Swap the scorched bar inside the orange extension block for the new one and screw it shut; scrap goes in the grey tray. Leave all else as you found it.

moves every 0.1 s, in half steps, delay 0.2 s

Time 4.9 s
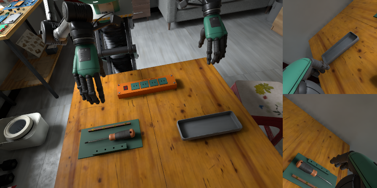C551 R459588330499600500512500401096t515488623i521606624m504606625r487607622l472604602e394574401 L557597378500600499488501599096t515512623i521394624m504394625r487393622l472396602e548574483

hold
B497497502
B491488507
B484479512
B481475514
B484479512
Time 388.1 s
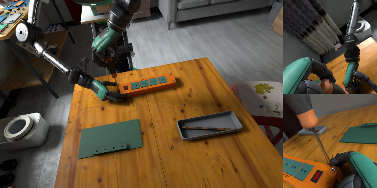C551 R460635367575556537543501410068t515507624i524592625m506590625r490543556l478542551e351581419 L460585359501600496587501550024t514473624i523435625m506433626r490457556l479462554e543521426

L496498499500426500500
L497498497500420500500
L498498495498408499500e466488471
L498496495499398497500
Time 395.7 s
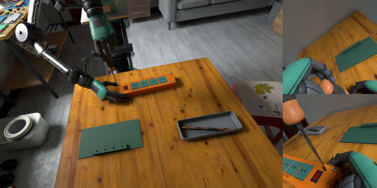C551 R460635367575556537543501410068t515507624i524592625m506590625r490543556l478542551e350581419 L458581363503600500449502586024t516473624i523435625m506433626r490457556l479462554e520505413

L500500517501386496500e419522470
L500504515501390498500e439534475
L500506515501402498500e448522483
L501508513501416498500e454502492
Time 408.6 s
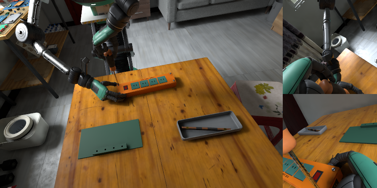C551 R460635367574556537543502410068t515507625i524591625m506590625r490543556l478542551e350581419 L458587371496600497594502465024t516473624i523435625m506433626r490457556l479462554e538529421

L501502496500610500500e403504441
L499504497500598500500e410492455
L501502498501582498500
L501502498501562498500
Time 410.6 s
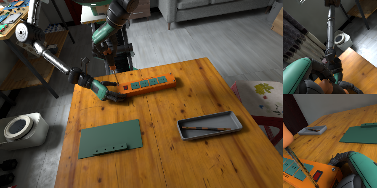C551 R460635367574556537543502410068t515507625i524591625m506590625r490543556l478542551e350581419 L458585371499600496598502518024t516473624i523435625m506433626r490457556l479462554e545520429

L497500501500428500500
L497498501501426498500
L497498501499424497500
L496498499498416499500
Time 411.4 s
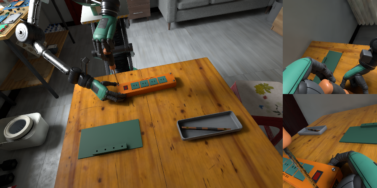C551 R460635367574556537543502410068t515507625i524591625m506590625r490543556l478542551e350581419 L457585371503600497515502599024t516473624i523435625m506433626r490457556l479462554e538513422

L500498496499380497500e400508438
L501500498501382496500
L501498498501382496500e402506458
L502500501503384497500e409496470
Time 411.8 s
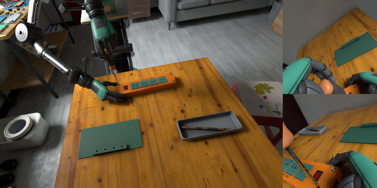C551 R460635367574556537543502410068t515507625i524591625m506590625r490543556l478542551e350581419 L457585370503600499438503578024t516473624i523435625m506433626r490457556l479462554e519515410

L503498499503386497500e413482480
L502498501503396497500e425476489
L502496501501410498500e439476495
L502496501501428498500
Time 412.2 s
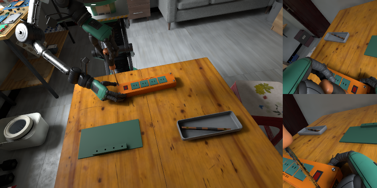C551 R460635367574556537543502410068t515507625i524591625m506590625r490543556l478542551e350581419 L457585369503600502402502520024t516473624i523435625m506433626r490457556l479462554e502512406

L502496501502446501500e473494498
L501500503502466501500
L500498500500484500500
hold
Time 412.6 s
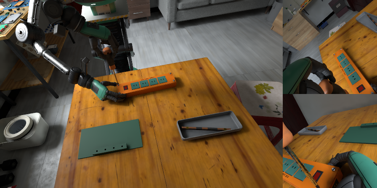C551 R460635367574556537543502410068t515507625i524591625m506590625r490543556l478542551e350581419 L457585369502600504404503473024t516473624i523435625m506433626r490457556l479462554e496511405

hold
hold
L500504500
L502510501
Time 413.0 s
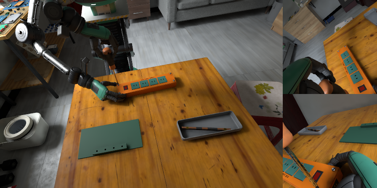C551 R460635367574556537543502410068t515507625i524591625m506590625r490543556l478542551e350581419 L457585369502600504405503470024t516473624i523435625m506433626r490457556l479462554e496511405

L502512501
L499510502
L499506502
hold
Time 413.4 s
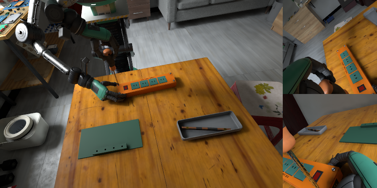C551 R460635367574556537543502410068t515507625i524591625m506590625r490543556l478542551e350581419 L458587369502600504405503470024t516473624i523435625m506433626r490457556l479462554e496512405

hold
L500504500502510501500e497494501
L500504500502520501500
L497504501500536500500
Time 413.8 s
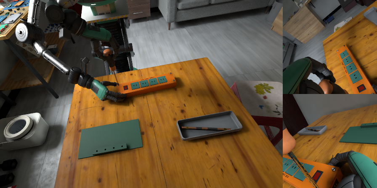C551 R460635367574556537543502410068t515507625i524591625m506590625r490543556l478542551e350581419 L458587369502600504404503472024t516472624i523435625m506433626r490457556l479462554e496512405

L497504501500548500500
L497504501500566500500
L497504501499580502500e524470510
L496504500499596502500
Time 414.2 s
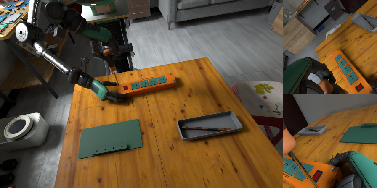C551 R460635367574556537543502410068t515507625i524591625m506590625r490543556l478542551e351581419 L457587369503600504400503497024t516472624i523435625m506433626r490457556l479462554e498508406

L497506503502606501500
L496506505502610501500e573488521
L498504506500612500500
L498504506499612502500
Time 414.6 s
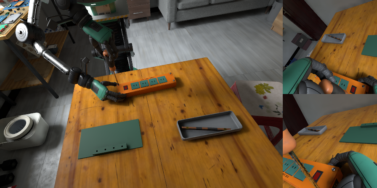C551 R460635367574556537543501410068t515507625i524591625m506590625r490543556l478542551e351581419 L456587369505600502420503560024t516472624i523435625m506433626r490457556l479462554e508503410

L498504506499612502500e588488544
L499504508499612502500
L499504508499612502500e586500554
L501504507501610503500e572500553
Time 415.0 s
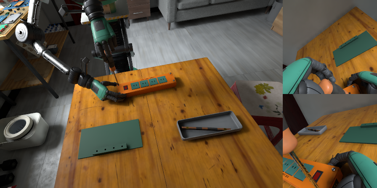C551 R460635367574556537543502410068t515507625i524591625m506590625r490543556l478542551e350581419 L456587370504600498485503599024t516472624i523435625m506433626r490457556l479462554e526501418

L503506508502606501500e549488545
L504504506499588502500
L503504503499566504500e500478515
L502504501499552502500
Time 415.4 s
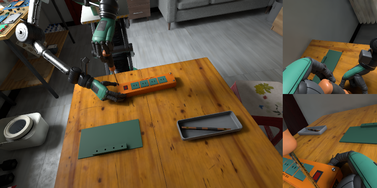C551 R460635367574556537543502410068t515507625i524591625m506590625r490543556l478542551e350581419 L456587372502600496561502579024t516472624i523435625m506433626r490457556l479462554e536498427

L503504499499546502500e507504503
L503504499499548502500e537562500
L503504499501556503500e556606499
L504504501502564501500e548622498
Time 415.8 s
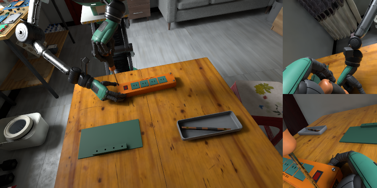C551 R460635367575556537543501410068t515507625i524592625m506590625r490543556l478542551e350581419 L456587372500600495582502557024t516472624i523435625m506433626r490457556l479462554e538500428

L505504504501568503500e528614494
L506504502499580502500
L506504500499598502500
L504504500502610501500
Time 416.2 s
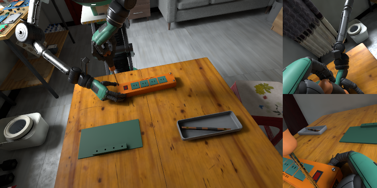C551 R460635367574556537543502410068t515507625i524591625m506590625r490543556l478542551e350581419 L456587372498600496599502517024t516472624i523435625m506433626r490457556l479462554e544521426

L503504499502612501500e428534439
L503504499501612503500
L503504499501612503500e407510441
L503504499502602501500
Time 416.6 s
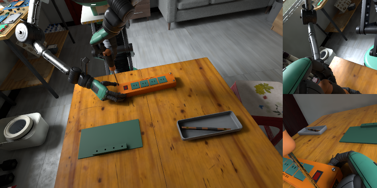C551 R460635367574556537543502410068t515507625i524591625m506590625r490543556l478542551e350581419 L458587372496600498578502438024t516472624i523435625m506433626r490457556l479462554e531529415

L501504496501590498500e416490462
L501504498501570498500
L501502498501552498500
L500496500500530500500
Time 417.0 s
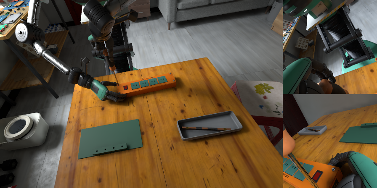C551 R460635367574556537543502410068t515507625i524591625m506590625r490543556l478542551e350581419 L458587371495600501531503405024t516472624i523435625m506433626r490457556l479462554e515528408

L500488500500510500500
L500486500500490500500
L499490502501476498500e519492507
L499498502501456498500
